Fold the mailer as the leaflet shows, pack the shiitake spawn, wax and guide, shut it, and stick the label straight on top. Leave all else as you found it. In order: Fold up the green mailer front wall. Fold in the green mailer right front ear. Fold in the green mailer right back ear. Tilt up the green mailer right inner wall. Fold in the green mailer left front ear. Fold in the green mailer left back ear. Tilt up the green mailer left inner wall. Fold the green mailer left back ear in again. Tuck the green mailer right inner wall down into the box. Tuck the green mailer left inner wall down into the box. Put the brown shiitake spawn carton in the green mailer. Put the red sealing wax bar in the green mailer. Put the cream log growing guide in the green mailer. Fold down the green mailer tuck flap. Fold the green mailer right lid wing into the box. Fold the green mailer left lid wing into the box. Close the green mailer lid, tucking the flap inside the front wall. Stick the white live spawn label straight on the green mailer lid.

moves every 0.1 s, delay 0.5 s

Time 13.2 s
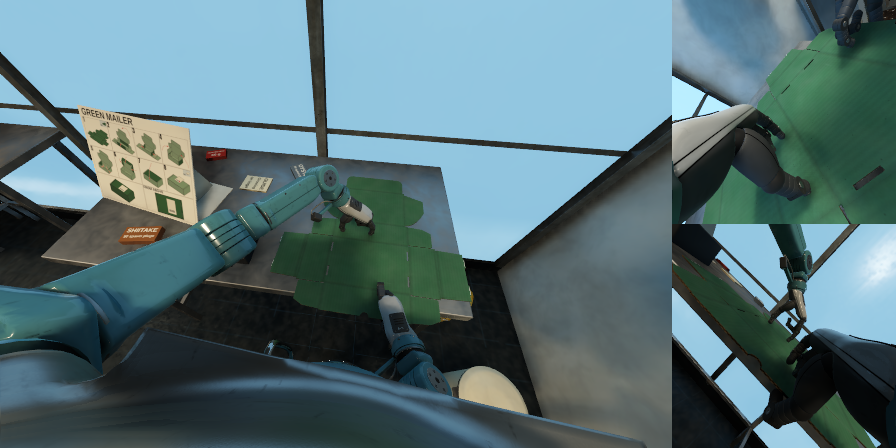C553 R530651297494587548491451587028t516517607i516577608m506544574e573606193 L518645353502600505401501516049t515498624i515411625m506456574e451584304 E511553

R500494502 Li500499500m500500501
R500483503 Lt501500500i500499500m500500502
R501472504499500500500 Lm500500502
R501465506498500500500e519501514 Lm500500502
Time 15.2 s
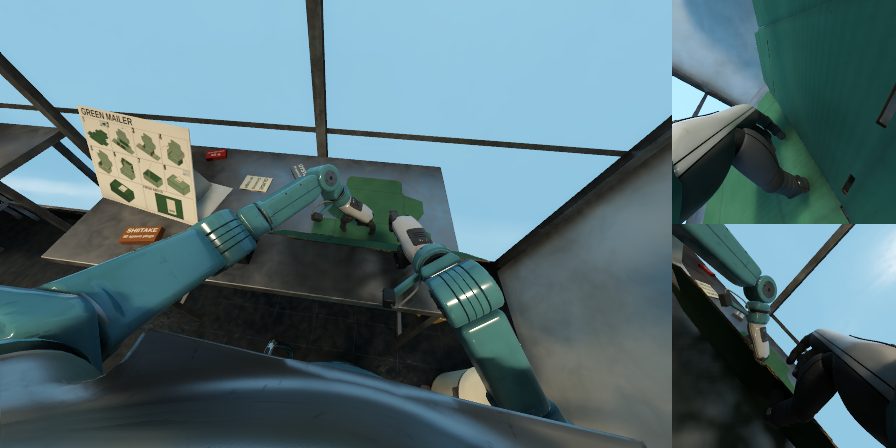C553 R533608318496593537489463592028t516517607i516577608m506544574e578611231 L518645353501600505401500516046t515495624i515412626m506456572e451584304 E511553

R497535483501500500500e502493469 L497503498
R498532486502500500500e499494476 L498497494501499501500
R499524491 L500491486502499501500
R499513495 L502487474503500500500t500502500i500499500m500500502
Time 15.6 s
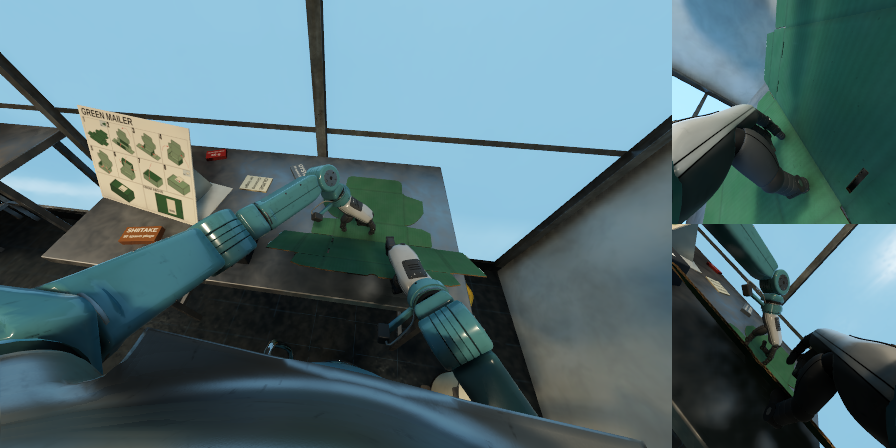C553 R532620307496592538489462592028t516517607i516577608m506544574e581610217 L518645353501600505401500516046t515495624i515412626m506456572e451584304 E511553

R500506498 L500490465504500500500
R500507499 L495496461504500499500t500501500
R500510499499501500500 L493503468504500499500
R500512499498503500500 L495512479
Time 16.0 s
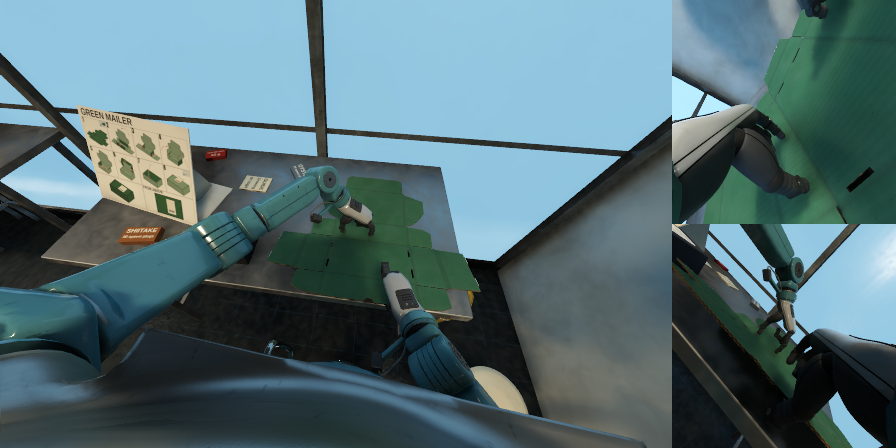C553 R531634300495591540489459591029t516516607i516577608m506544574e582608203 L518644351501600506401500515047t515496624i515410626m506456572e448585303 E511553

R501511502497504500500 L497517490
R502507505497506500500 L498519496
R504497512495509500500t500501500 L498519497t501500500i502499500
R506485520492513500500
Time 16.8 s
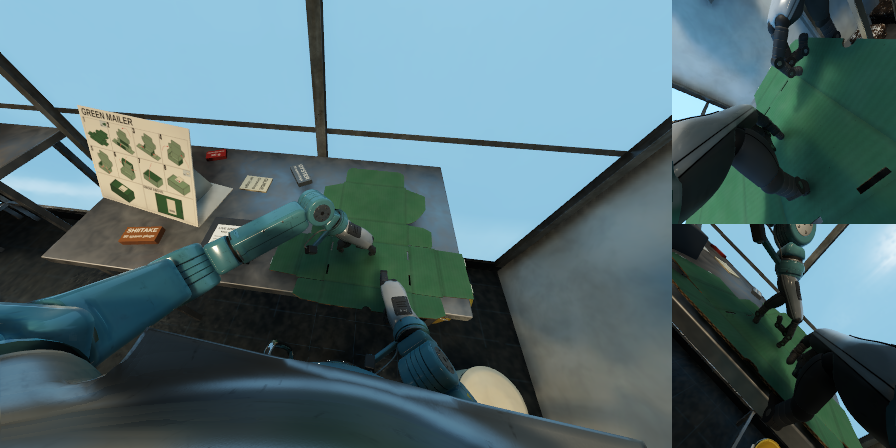C553 R531642300498593536497464593030t516515607i516577608m506544574e577608201 L516645334502599515401500514049t514498624i513410625m506456574e433595293 E511553

R510510535494518502500e496498549 Lt503499501i504498501
R509517532496516501500t499503499e501496542
R507520525498512500500e505495533 L498513498t503499500
R506519517499507500500e506496520
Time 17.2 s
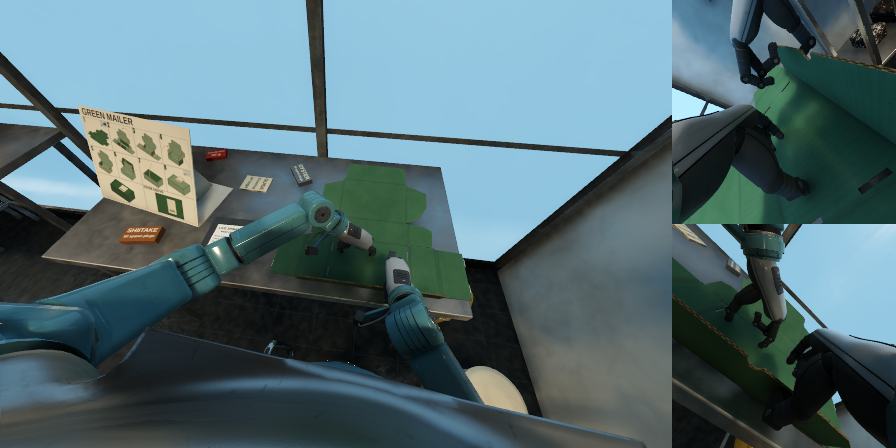C553 R535636311504597523520476595030t516515608i516577608m506544574e568613214 L516645334502599515401500514049t514498624i513410625m506456574e433595293 E511553

R505520512e504498509 Li504501501
R505517508500501499500t504499500 Lt507499501i504502501
Li504503501
Rt506497501 Lt508498501i503504501
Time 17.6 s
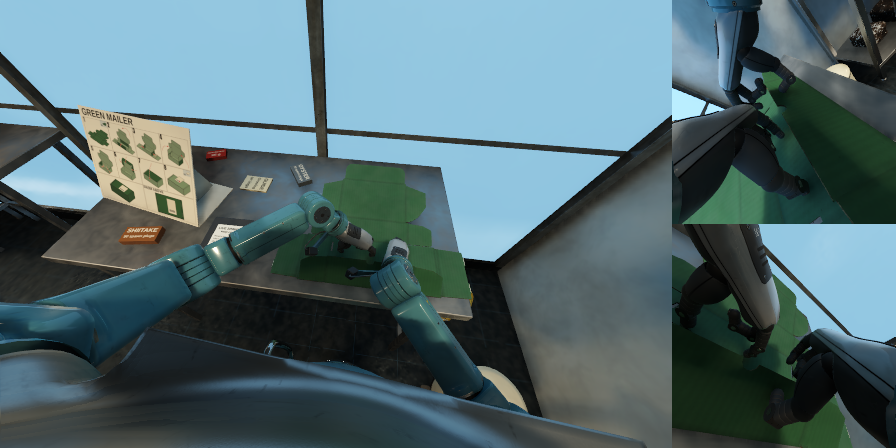C553 R538641323507599514544484589028t514517606i516577608m506544574e566612234 L516645334502599515401500514050t513497625i515408625m506456574e433595293 E511553

Rt506497501 Lt509498500
Rt506497501 Lt509497500i503504500
Rt507497501 Li503505500
Lt508497500
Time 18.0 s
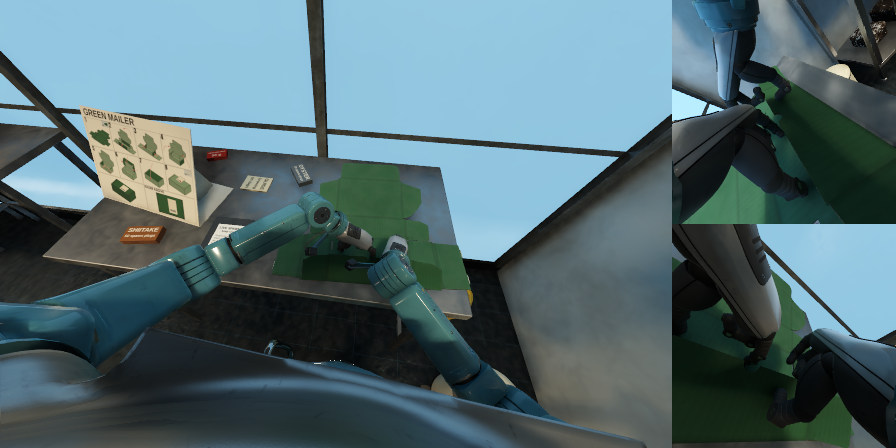C553 R539642326506599514546485587026t513519605i516577608m506544574e568611240 L516646335503599516401500514051t512498624i515407625m506456574e434596294 E511553

Rt507496502 Lt508496500i502505501
Rt507496502
hold
Rt508497501 Lt507496501i502505501
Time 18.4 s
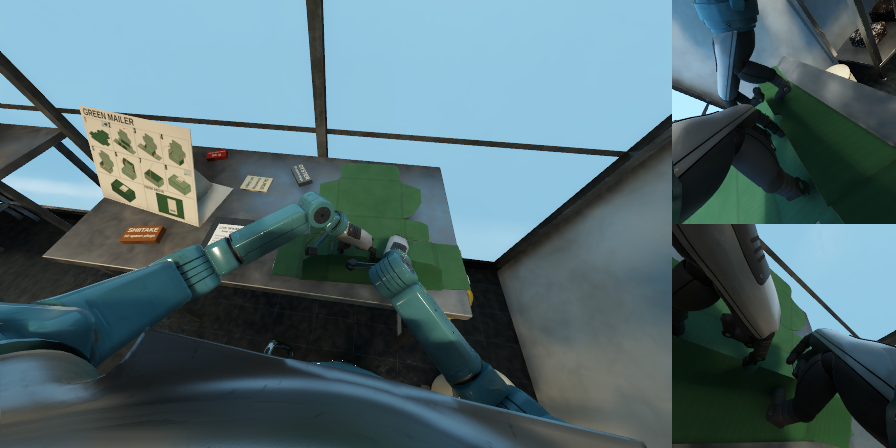C553 R539642326505599514546485587027t514518606i516577608m506544574e568611240 L516646334503599516401500515052t514498624i516407625m506456574e433596294 E511553

Rt508497501 Li501505501
Rt508497501 L497513501i501505501
Rt508497501 Lt505497501
hold
Lt504496501
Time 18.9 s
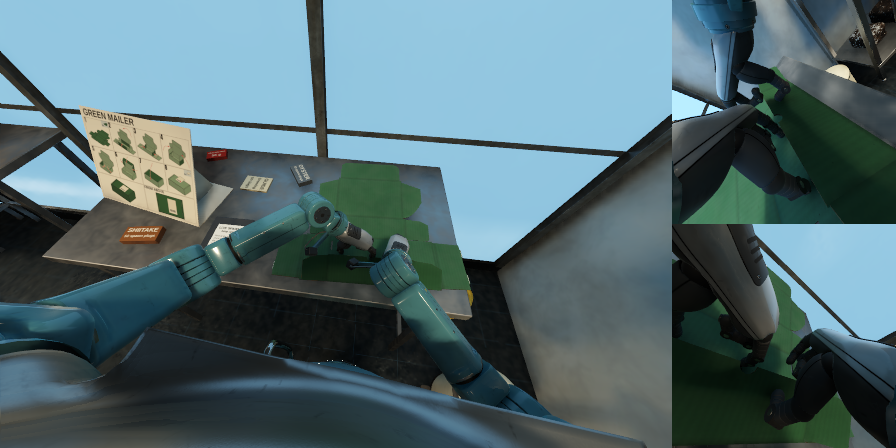C553 R539642327505599514546485588028t515517606i516577608m506544574e568611240 L516645334503599515401500515050t517497624i516409625m506456574e433596294 E511553

hold
Rt503498501
Lt503495500
Rt502498501
hold
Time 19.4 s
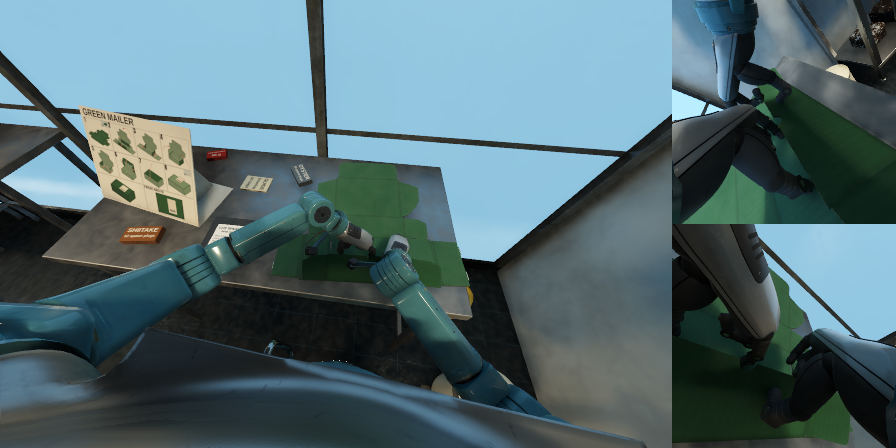C553 R539642327505599514546486588029t519516607i516577608m506544574e568611240 L516645334502599515401500515050t517498625i515410626m506456574e433595294 E511553

Rt501498501 Lt502495500
Li502503500
Rt501498501
R500510498500498497500t501498501 Li503503500
R498500490501491497500t500498501 Lt502495501
R495490482502485497500
R492484476503483498500 Lt500494501
R491486472503483498500t498502500
R491490470503483499500t498502499m500500501
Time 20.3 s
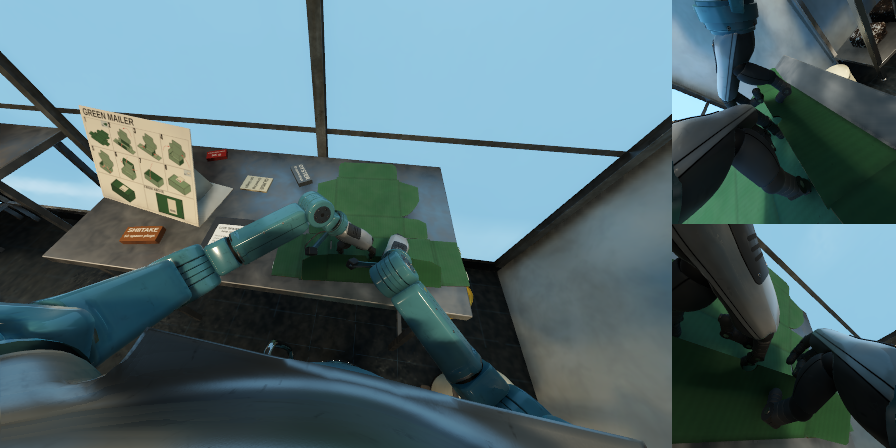C553 R539642327505599514546485587029t518516607i516577608m506544574e568611240 L516645334502599515401500514050t516498624i515409625m506456574e433596294 E511553

R493494476502487499500e522496484 Lt499493501i502503501
R496498488500493500500e512497494
hold
R500501501500500500500 Lt498493500
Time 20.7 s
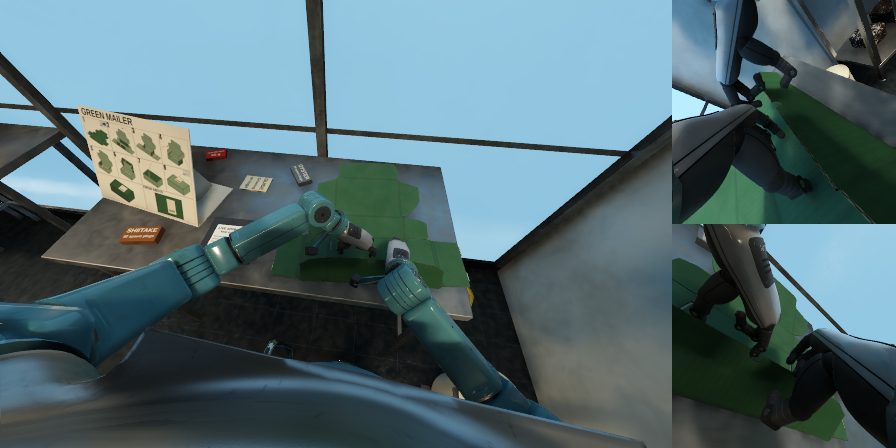C553 R537638319504598517529482594031t518514608i516577608m506544574e574611233 L516645334502599515401500514050t517498624i516410625m506456574e433595293 E511553

Li501503501
hold
R503502509499502500500 Lt498493500
R508503523499506500500
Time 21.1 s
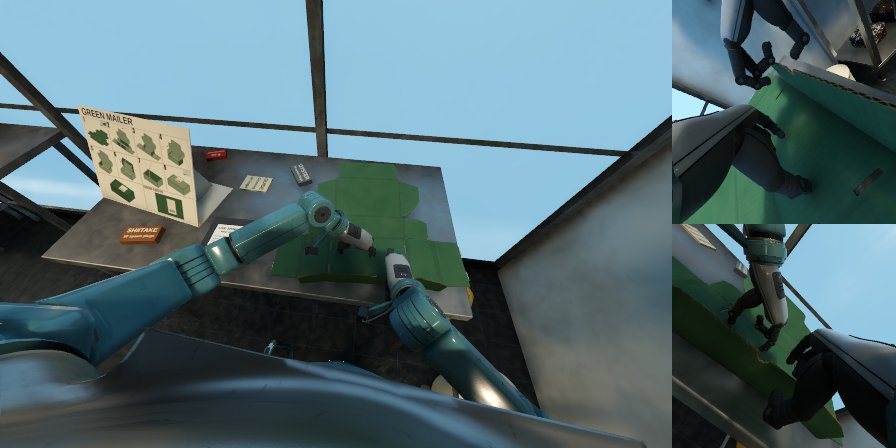C553 R534635309502598521511479597029t516516607i516577608m506544575e583610227 L516645334502599515401500514050t517498625i515410625m506456574e433595293 E511553

R510504533498510500500 Lt498493500
R510507535497512501500
R509512533497513501500
R508519530498514501500e481499522 Li503504500
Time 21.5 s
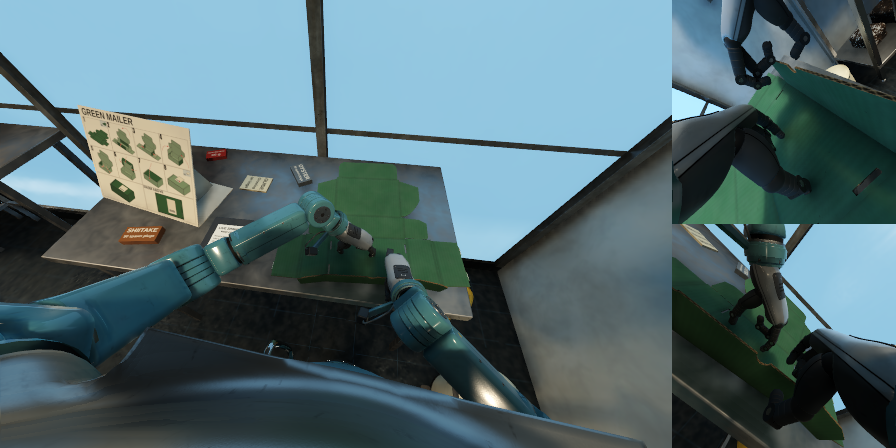C553 R534635309502598521511479597029t516516607i516577608m506544575e583610226 L516645334502599515401500514049t516497624i515409626m506456574e433595293 E511553

R505521524499511500500t500501500e485499517
R503520517500506500500e491499510
R503519511 Li503504501
R503519508t503501500 Lt502494501
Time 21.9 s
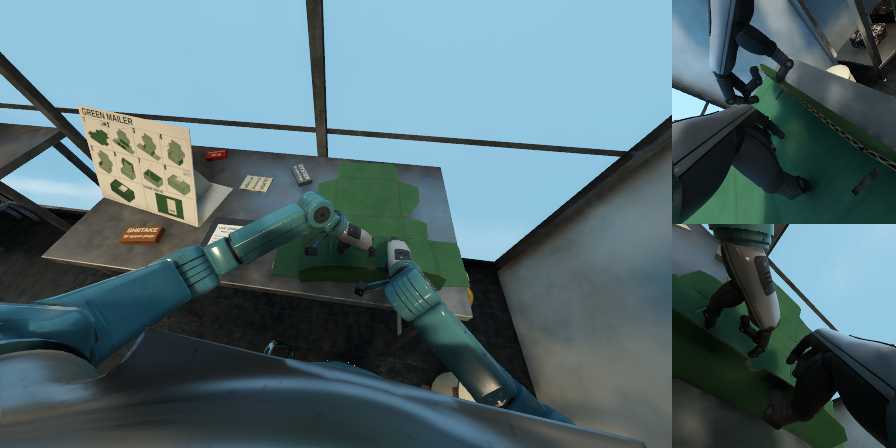C553 R537636321504598518523482596029t516516607i516577608m506544575e577611235 L516645333502599515401500514049t516497624i515409626m506456574e433596293 E511553

Rt504501500
R504519507500502498500t506501500 Lt504495501i504503501
Lt505495501
R504518507t507501500
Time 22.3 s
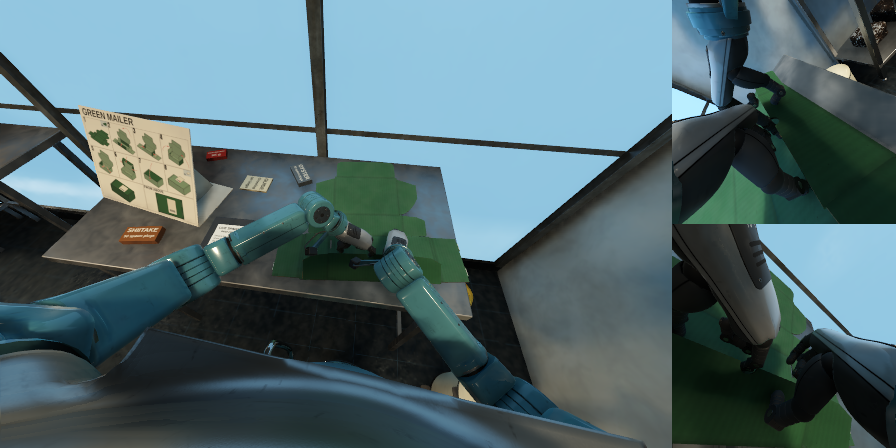C553 R539641331505599515538484591029t513516607i516577608m506544575e570610243 L516646334502599515401500514049t513497624i514409625m506456574e433596294 E511553

Rt508501500 Lt506495501i504502501
R504518507 Lt507496501
Rt508500501
Rt508500501 Li504501500
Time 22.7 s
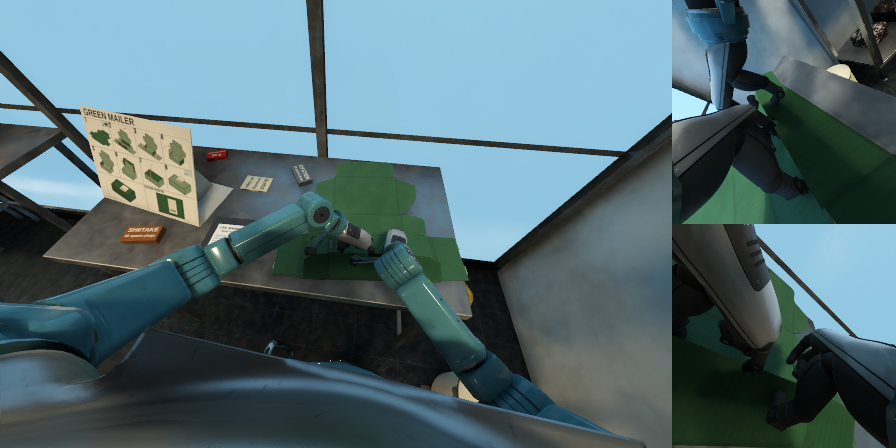C553 R539642331504599514538486591029t512517606i516577608m506544575e570610244 L516646335503599515401501514048t512496624i514410625m506456574e433596294 E511553

Rt509499501
Lt506496500i504500500
hold
hold
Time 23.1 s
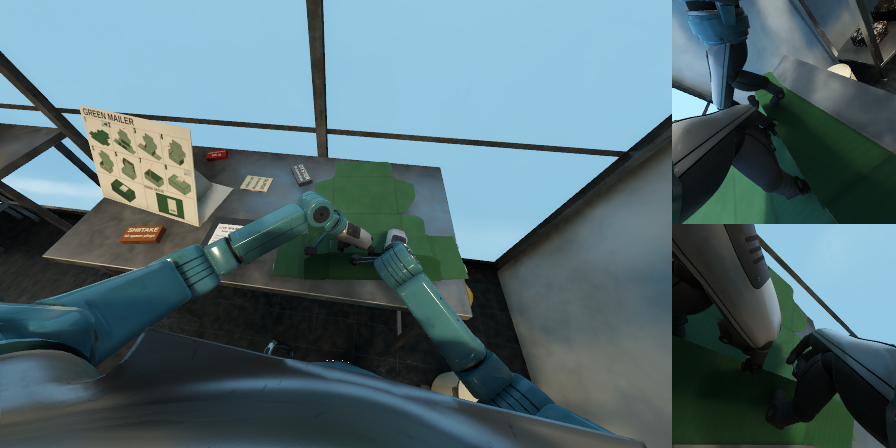C553 R539642331504599513538486591028t514518606i516577608m506544575e570610244 L516645335503599516401501514048t513496625i515411626m506456574e433596294 E511553

Rt509499501
Lt506497500i504500500
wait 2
Rt509499501 Lt506498501
hold
Rt510499501
hold
Li503500500
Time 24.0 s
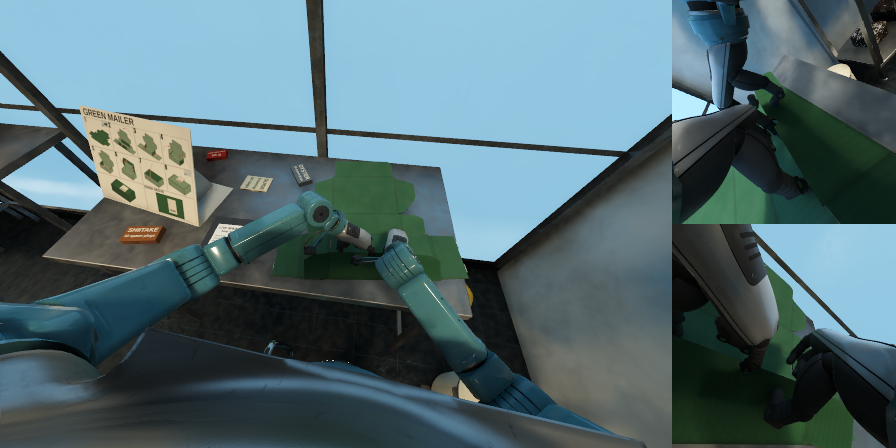C553 R540642331504599514538486592028t515517606i516577608m506544575e570610244 L516645335503599515401501514048t513496624i515410625m506456574e433595294 E511553

Lt505499500
R499512501501498498500
R497501493502491498500
R494492483503486498500 Lt505499501i503499500
R494486475504484498500t505498500
R493487470503483499500t500499500
R494490469503483499500t496500500 Li502497501
R495493475502486499500t493501500e524494483
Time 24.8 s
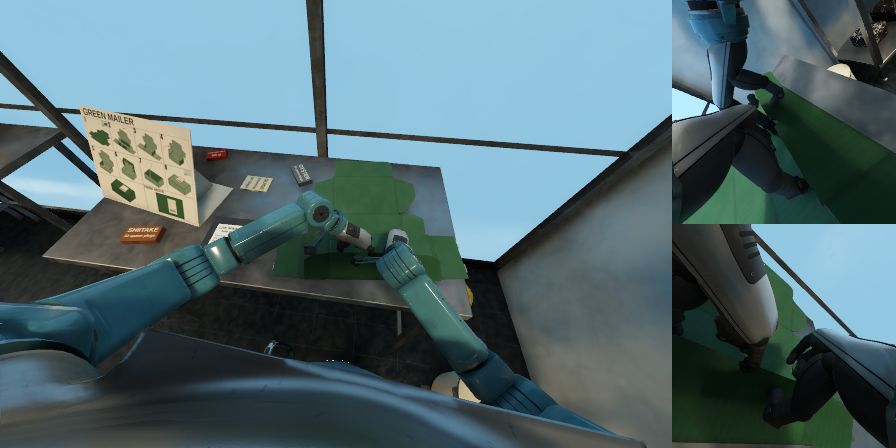C553 R540642331504599514536486592028t517517607i516577608m506544575e572610243 L516645335503599515401501514048t513496624i515410625m506456574e433595294 E511553

R497497487501493500500t493501500e514496493 Li501497500
Rt495501500 Li501496500
hold
hold
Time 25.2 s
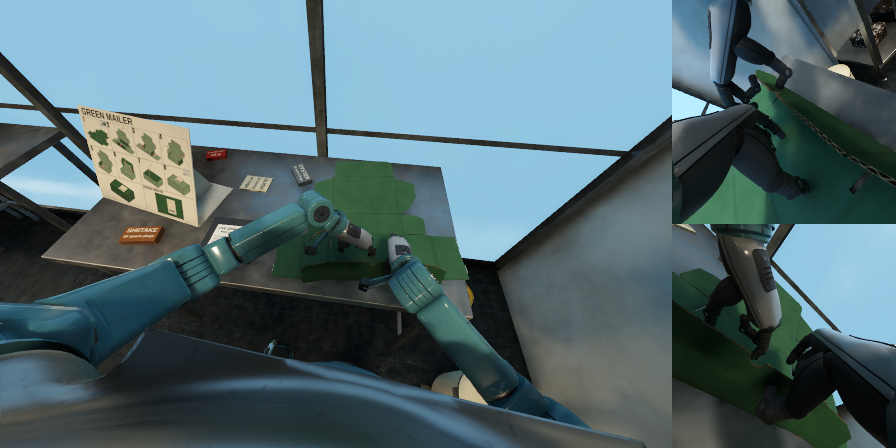C553 R537637321502598519514481597030t525515607i516577608m506544575e581610234 L516645334503599515401500514048t514497624i516411625m506456574e433595293 E511553

R501500500 L498503497i501495500
R505499498499499500500 L498495499499499502500
R522499497497495500500 L499493509500492501500
R539501497494490499500 L499496516500486500500t499501500i499501500
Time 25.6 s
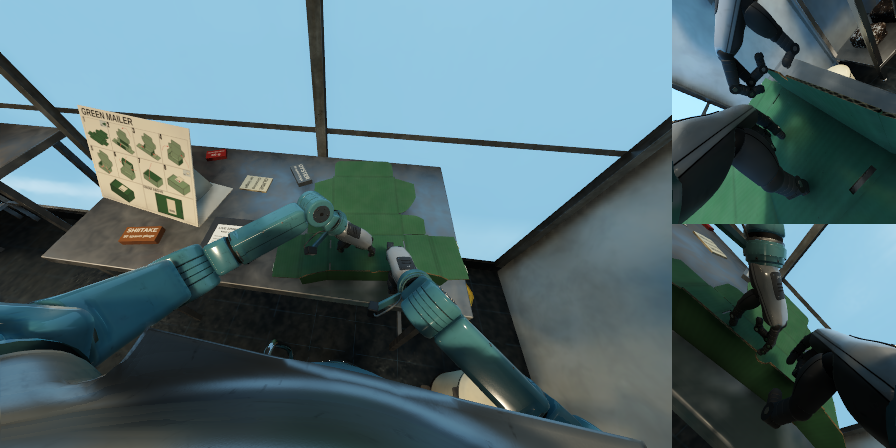C553 R536635314500598521502479598029t517516607i516577608m506544575e587608230 L516645334503599515401501515048t514497625i516411626m506456574e433595293 E511553

R551505496492487499500 L500505512500490500500t498502499i499503499
R553509495492486499500 L500511505
R547510495493488500500 L500513501
R537508496495490500500 L499513500t499500500
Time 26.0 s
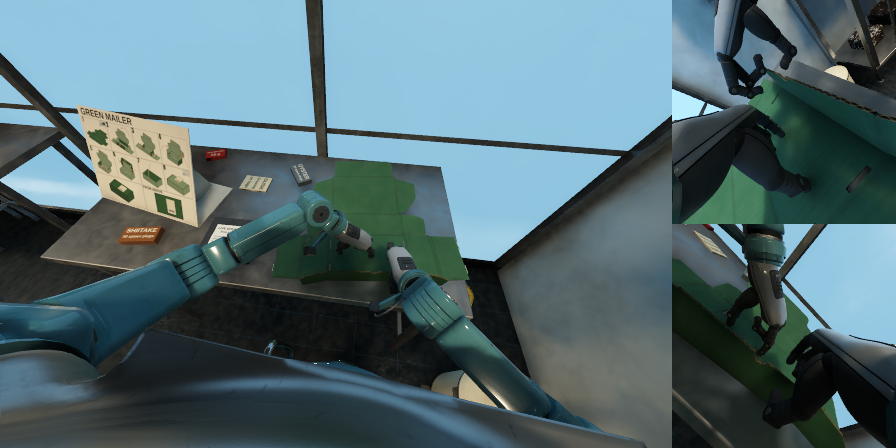C553 R536634313500598520501480598029t516516607i516577608m506544575e588608229 L515644333501599514401499514049t517495625i516407626m506456574e432595292 E511553

R521505498497495500500 L498514500i500499501
R507503500498499500500 L498514500499500501500i500498501
Lt499498501
Lt499497501i500496500
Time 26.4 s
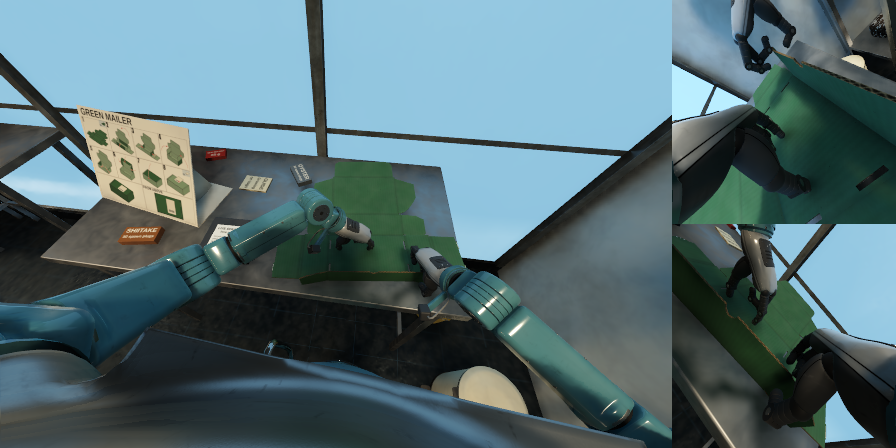C553 R556636311499599510483490598029t516516607i516577608m506544575e608596227 L515645338500599514400500501049t516497624i516409625m506456574e433596292 E511553

hold
R500501502 Li500495500
R500501503 Lt499496500
R500502503 Li500494500
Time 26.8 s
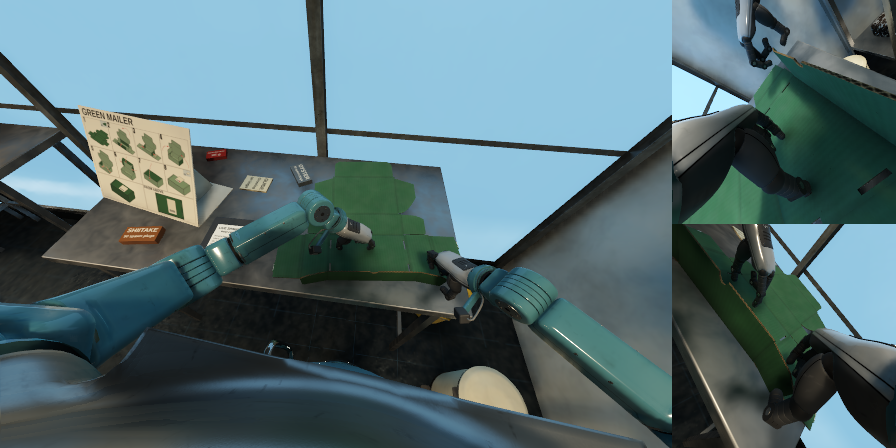C553 R566638310499600505475494597029t516516607i516577608m506544575e617588226 L516645338501599515400501501050t515499624i515412625m506456574e434596293 E511553

Lt499496500
Li500494499
Lt499496500i500493499
hold
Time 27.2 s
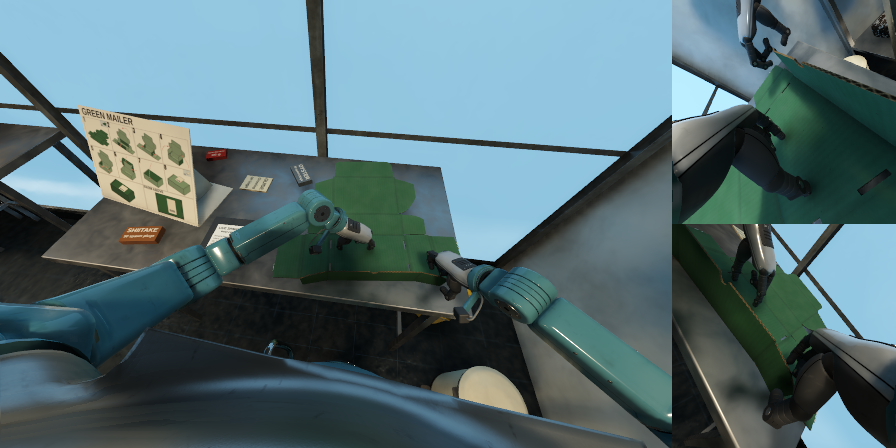C553 R566638310499600505475495597029t516516607i516577608m506544575e617588226 L516645338501599514400501501050t515499625i515412626m506456574e434596293 E511553

R501503509499499500500 Lt500495500i501493499
R501508522499498500500
R499511530498491499500 Lt500495501i501493499
R495511529498479499500
R491509525499471500500
R487508520499469500500
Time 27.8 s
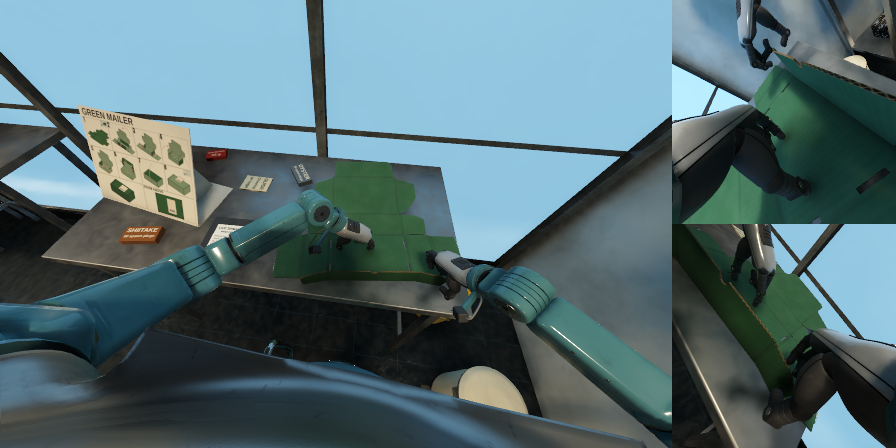C553 R566639310499600505475495597029t516516607i516577608m506544575e617588227 L516645338501599514400501501049t515498624i515411626m506456574e434596293 E511553

R484507516499469499500
R481505514499468499500 Lt499494501i500498500
R478503511499468500500t499500499
R475501508499469500500
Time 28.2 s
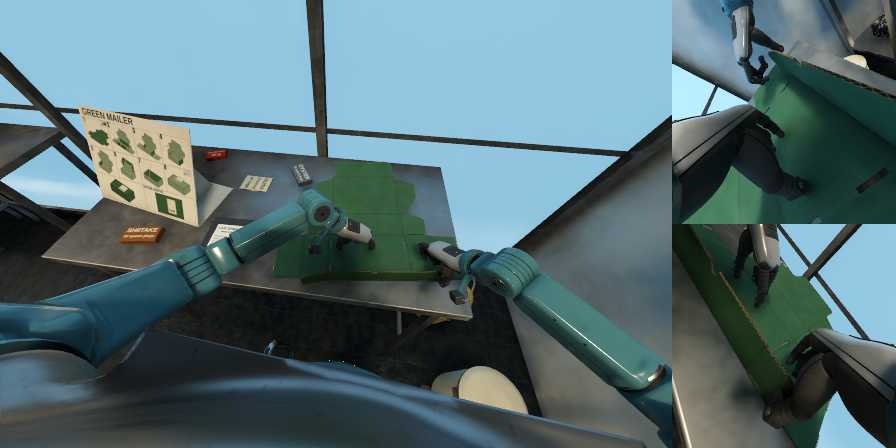C553 R565642320499600502460497592029t516516607i516577608m506544575e615589237 L516645338500599514400500501052t515498624i515407625m506456574e434596293 E511553

R471501504500472500500 Lt500493500i501499500
R468500499500477500500
R468500493500481500500 Li501500500
R471500487500484500500
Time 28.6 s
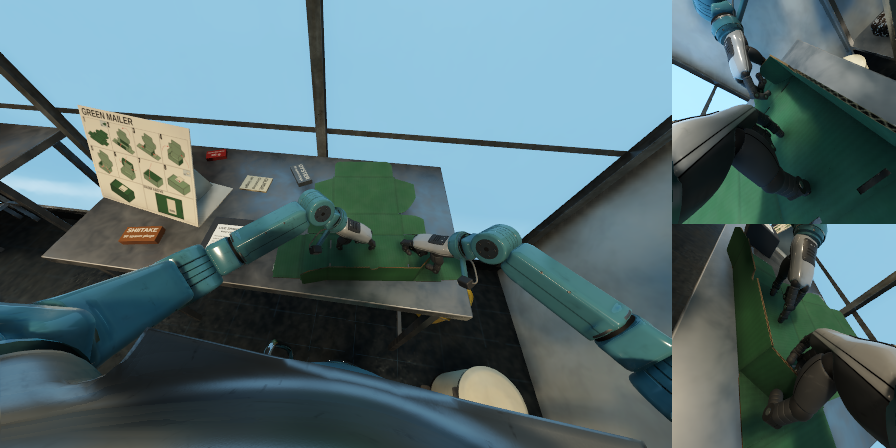C553 R558645327500600501423499564029t516516607i516577608m506544575e612585252 L516645338500599514400500500052t515498624i515407625m506456574e434596293 E511553

R475501482499486500500 Lt499492501i500501501
R479502478499489500500 L497514500
R486503482500493500500 Li500502501
R495502491500497500500t501500500
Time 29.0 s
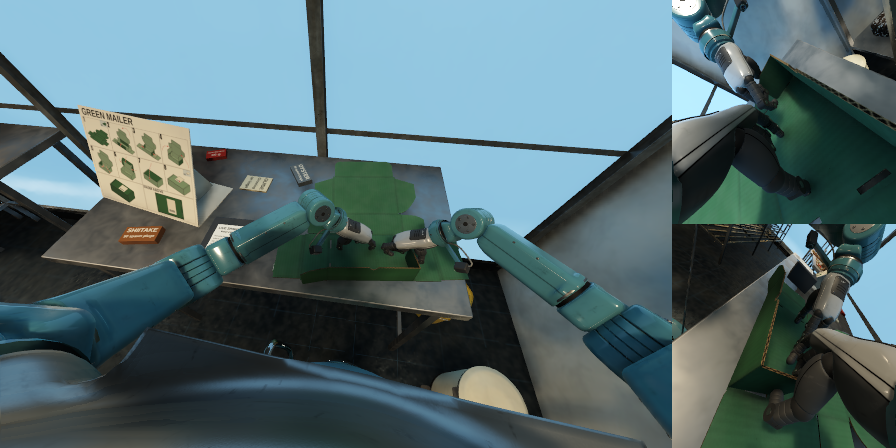C553 R546645328500600500404500528029t516516607i516577608m506544575e604585263 L516645338500599514400500501052t515498624i515407625m506456574e434596293 E511553

Lt500492500
R500501501 Li501503500
Lt500491500
Rt501500500 Li501504501
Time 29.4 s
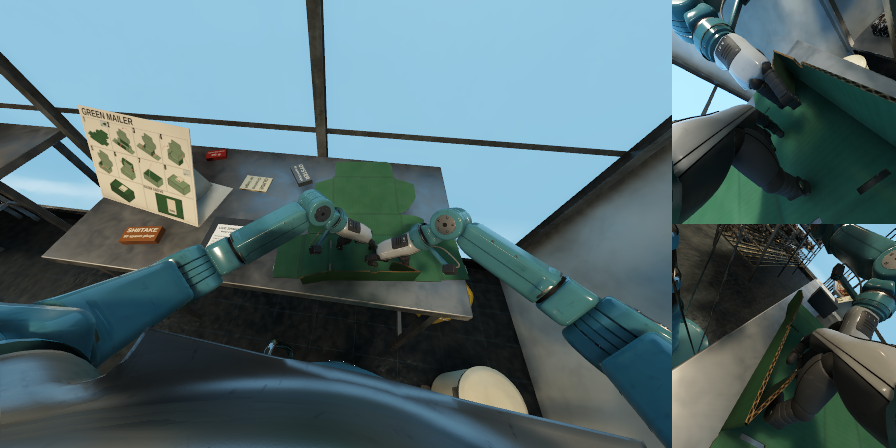C553 R535645320500600500400500507028t515517607i516577608m506544575e600587265 L516645338500599514400500501051t515498624i515407625m506456574e434596293 E511553

hold
Lt500490501i501505501
hold
Li501506500
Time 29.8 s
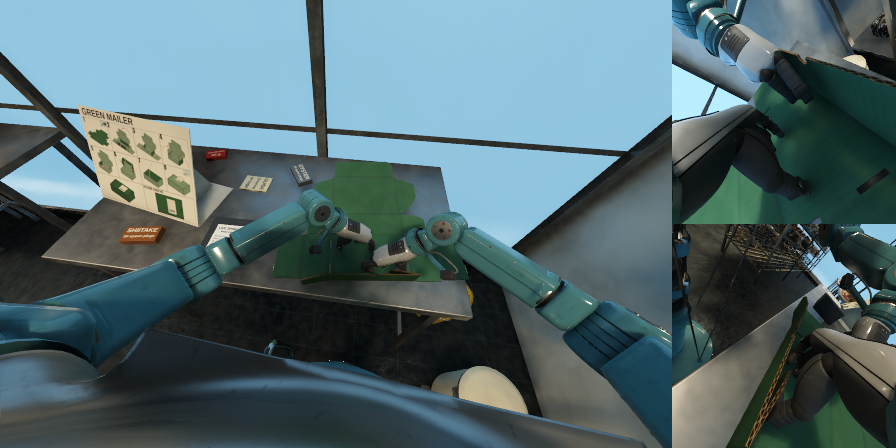C553 R533645318500600500400500504028t516517607i516577608m506544575e600587264 L516645338500599514400500501051t515498624i515407625m506456574e434596293 E511553

hold
Lt500489501
Li501507501
Lt500488501
hold
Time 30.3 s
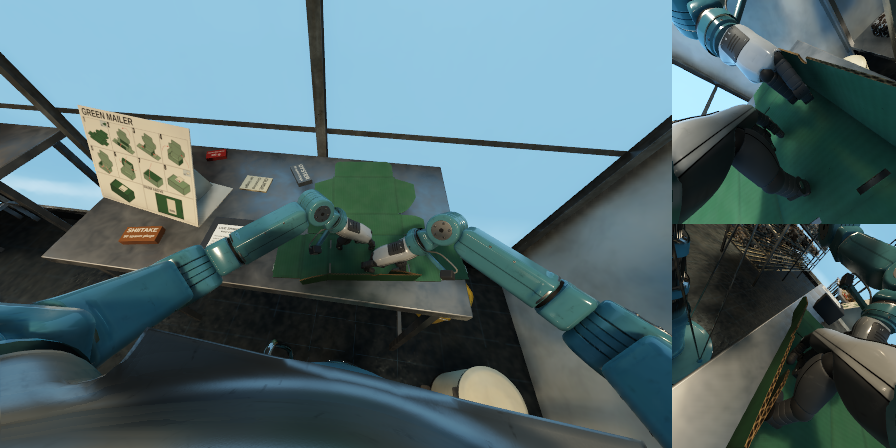C553 R533645318500600500400500504028t516517607i516577608m506544575e600587264 L516645338500599514400500501051t515498624i515407625m506456574e434596293 E511553

Li501508501
hold
Lt500487500
R505501508500502500500 Li501509501
R513500519500506500500t500499500
R521499524500511500500 Li501510501
R526500522500514500500 Lt500486500
R530501518500517500500 Lt500486501
R532502513500521500500t500501500 Lt501486501i502511501
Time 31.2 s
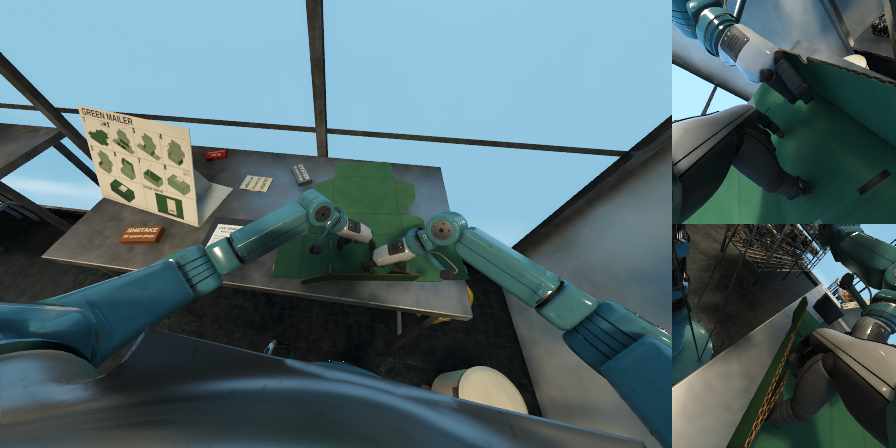C553 R533645318500600500400500504028t516517607i516577608m506544575e600587264 L516645338500599514400500500052t515499624i515408625m506456574e434596293 E511553

R525502508500519500500 Li501511501
R512502504
R503501502500502500500 Lt502490500
Lt502492500
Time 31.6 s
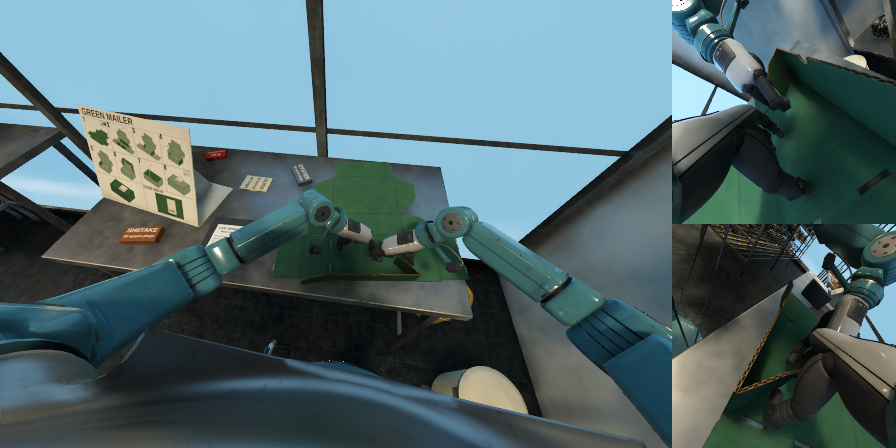C553 R541644326500600500402500518029t516516607i516577608m506544575e601586264 L516645338500599514400500501051t515498624i515408625m506456574e434596293 E511553

Lt503495500
Lt503497500
Lt504499501
Lt504501501
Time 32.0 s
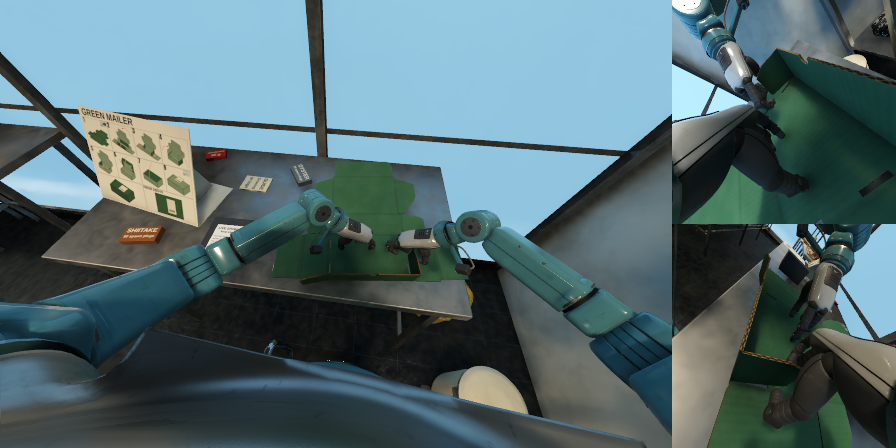C553 R551645329500600500409500541028t516517607i516577608m506544575e606585260 L516645338500599515400500501045t514493625i515410626m506456574e434596293 E511553

Lt504502501i501507500
R499501501 Lt504504500i501506500
Lt504505500i501505500
L494515499499500501500t504506500i501504500
R502499502500502500500e503496500 Lt503507500i500503500
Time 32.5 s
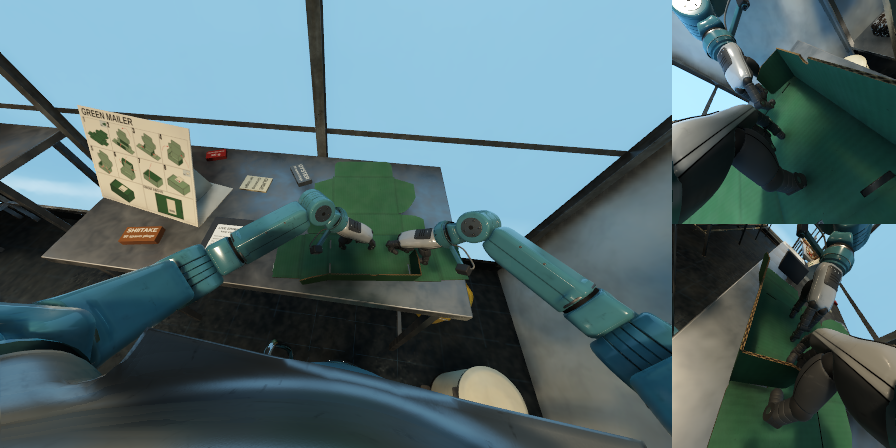C553 R551645329500600500409500541028t516517607i516577608m506544575e606585260 L516645338500599515400500501041t515490624i515411626m506456574e434596293 E511553

R513493507500513500500 Lt503508500
R524486513499525500500 Lt503509500i500502501
R527485517498531500500 Lt503510500i500501501
R525487520498532500500 Lt503511500i500500501
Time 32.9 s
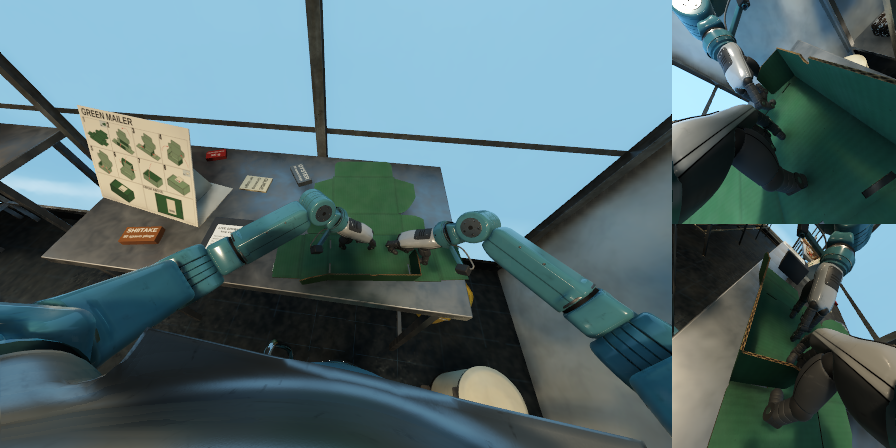C553 R551645329500600500409500541028t516517607i516577608m506544575e606585260 L516645338500599515400500501041t515491624i516413626m506456574e434596293 E511553

R520491523495531500500 L493515500t503510499i501499500
R514495527492530500500 Lt503510499i501498500
R511498531490530501500
R510499532490530501500 Lt502508499i500497500
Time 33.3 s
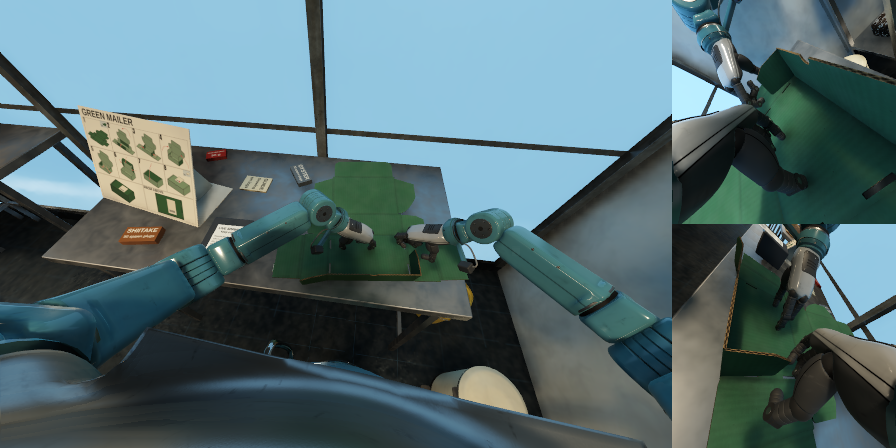C553 R558641333500600500422500562028t516517607i516577608m506544575e609584258 L516645338500599515400500501042t515492625i515413626m506456574e435596293 E511553

R510500531490530501500
R510501530490530501500 Li501498500
R509503529490528500500 Lt502502500i501498500
R508506527491525500500 Li501497499
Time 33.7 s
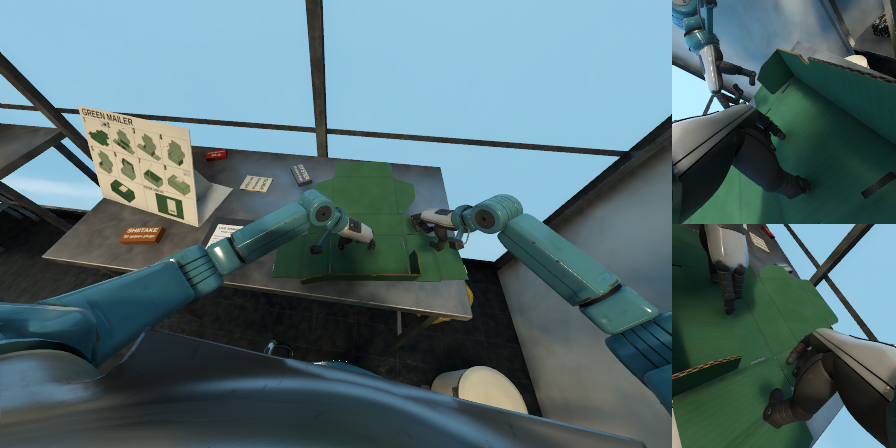C553 R566637342498600491457507590028t516517607i516577608m506544575e609583259 L516645338501599515400501501049t516499624i515412626m506456574e434596293 E511553

R505514521494518500500 Lt502501500
R501522513497510500500 Lt502500501
R497525504499504500500 Lt502500500i501497500
R493521496 Lt502499500
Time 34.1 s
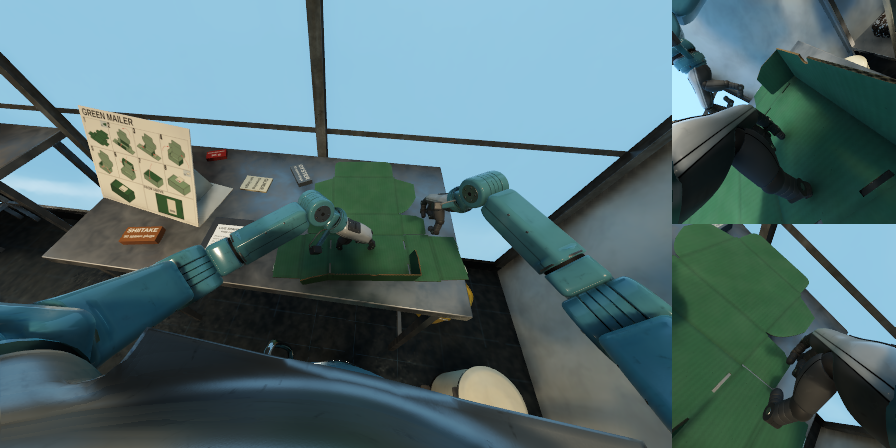C553 R570637355489597478500522598028t516517607i516577608m506544575e599581271 L516645338501599515400501501052t516501624i515411626m506456574e434596293 E511553

R492507488500500501500 Lt502499500i500497501
R492492483500500502500 Lt502498501i500497501
R493481484500500504500e524504484
R490476485499500505500 Lt501498501
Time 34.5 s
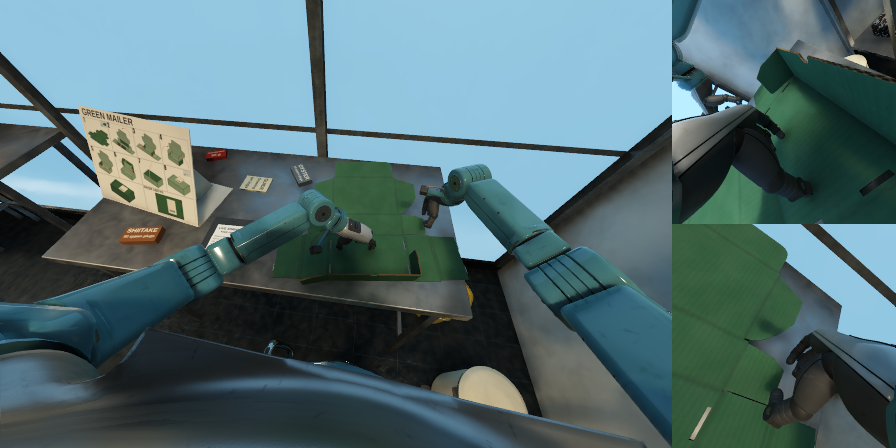C553 R571644362482595474522530593028t516517607i516577608m506544575e587578281 L516646338500599515400500501052t516500624i515410625m506456574e434596293 E511553

R483477486499499507500i500497499m500499499 Lt501497500i500496500
R476481488500498510500i501495498
R470489492504494510500i501494498 Lt501496500
R470496497509490508500i501496499
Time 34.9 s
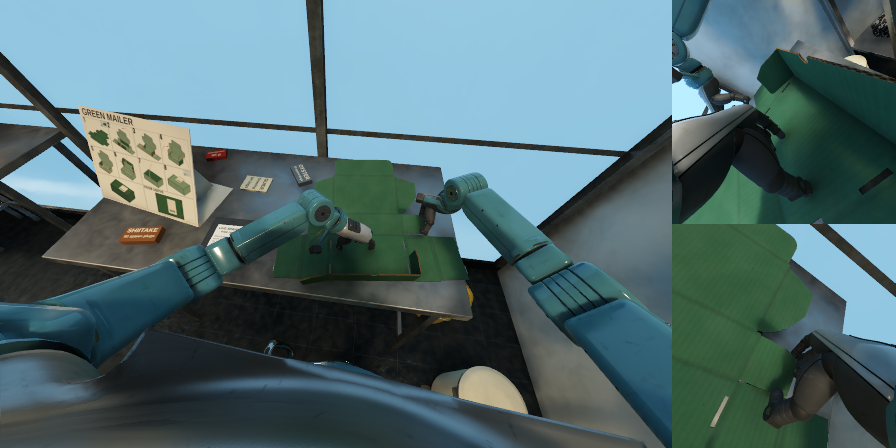C553 R568644356481595474522530593029t516517607i516579608m506544575e589582277 L516645338501599515400501501051t516500624i515410626m506456574e434596293 E511553

R470506501514489504500 Li500497499
R471514503518491500500 Lt502496500
R474520503520495497500t500499500 Lt502496501
R477524503519498495500 Lt502495501
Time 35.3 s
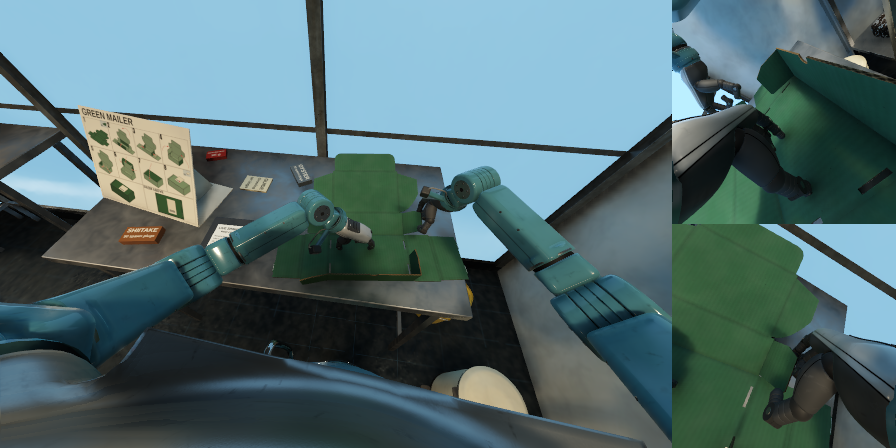C553 R560634351471592475517531594028t516517607i516578607m506543574e596582272 L516645338501599515400501501051t516499624i515409626m506456574e434596293 E511553

R481525503516500493500i500501500
R485522504512501493500
R492514503507501496500 Lt502495501
Lt502494501
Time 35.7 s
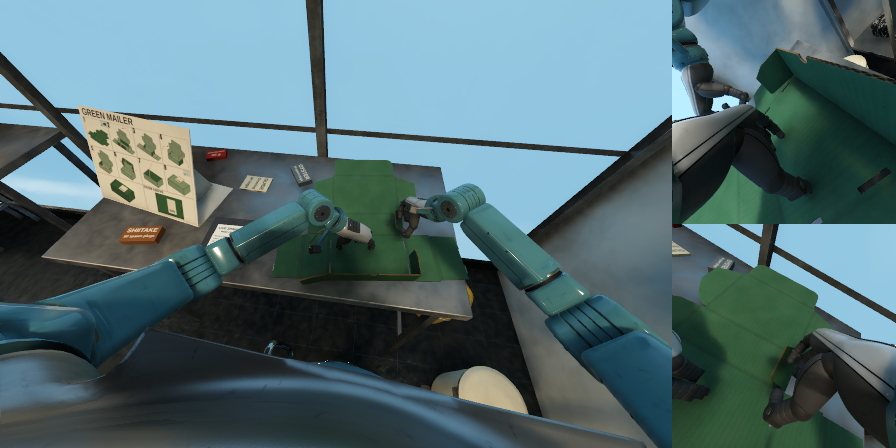C553 R548637351470595492503509600027t516517607i516575607m506543574e596588267 L516645338500599515400500501051t516499624i515409625m506456574e434596293 E511553

Ri499501501
Li501498500
Ri499502501
Lt502494500
